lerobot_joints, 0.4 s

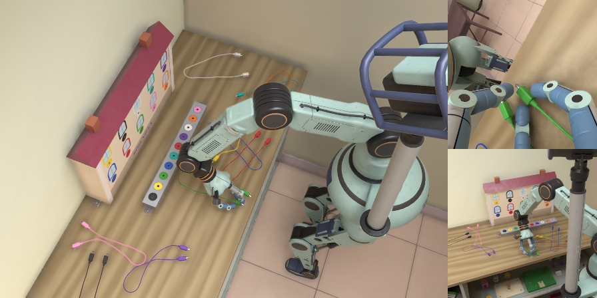R joints -24 57 82 14 75 17, 337 239 821, -68 -1 -73, 73 -1 -68, 25, tips 0 -20 146, 18 10 147, -18 10 147. Torso joints 288. Base. Camera 181 937 2420, 15 -47 -87, -93 -37 4
{"j1.pos": -24.0, "j2.pos": 57.1, "j3.pos": 81.5, "j4.pos": 13.8, "j5.pos": 75.2, "j6.pos": 16.7, "grip.pos": 17, "thumb_x.pos": 0.0, "thumb_y.pos": -20.4, "thumb_z.pos": 146.4, "index_x.pos": 17.6, "index_y.pos": 10.2, "index_z.pos": 146.8, "middle_x.pos": -17.6, "middle_y.pos": 10.2, "middle_z.pos": 146.8, "t1.pos": 287.9, "forward.pos": 0.0, "left.pos": 0.0, "turn_left.pos": 0.0}

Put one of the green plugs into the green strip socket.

{"j1.pos": -24.1, "j2.pos": 57.3, "j3.pos": 81.9, "j4.pos": 13.8, "j5.pos": 74.6, "j6.pos": 16.6, "grip.pos": 17, "thumb_x.pos": 0.0, "thumb_y.pos": -18.4, "thumb_z.pos": 146.4, "index_x.pos": 15.6, "index_y.pos": 9.5, "index_z.pos": 147.0, "middle_x.pos": -15.9, "middle_y.pos": 9.3, "middle_z.pos": 147.0, "t1.pos": 287.9, "forward.pos": -0.1, "left.pos": 0.1, "turn_left.pos": 0.0}
